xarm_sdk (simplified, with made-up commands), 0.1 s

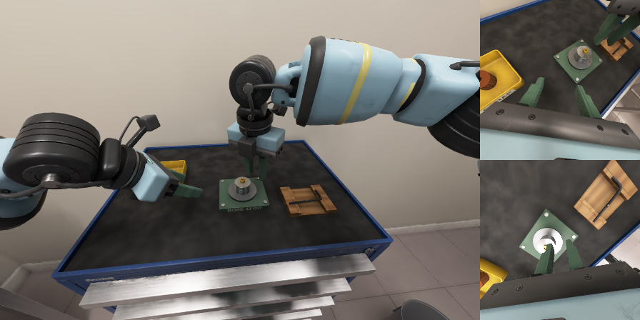R 507 -82 95, 5 -8 -100, -62 -78 4, 24. L 485 82 92, 43 -52 -74, -77 -64 0, 60. Base. Head -6 35. Camera 208 -10 350, 81 -9 -58, -11 -99 0
right.set_servo_cartesian([507.5, -81.7, 95.2, 177.9, -5.2, -38.1])
right.set_gripper_position(186)
left.set_servo_cartesian([484.6, 81.6, 91.8, 179.7, -42.6, -49.9])
left.set_gripper_position(466)
base.move(0.0, 0.0, 0.0)
head.move(-6.1, 35.4)

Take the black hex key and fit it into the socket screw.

right.set_servo_cartesian([497.7, -102.3, 95.1, 174.6, -7.6, -19.8])
left.set_servo_cartesian([484.4, 81.9, 91.8, 179.7, -42.6, -49.9])
base.move(0.1, 0.0, 0.0)
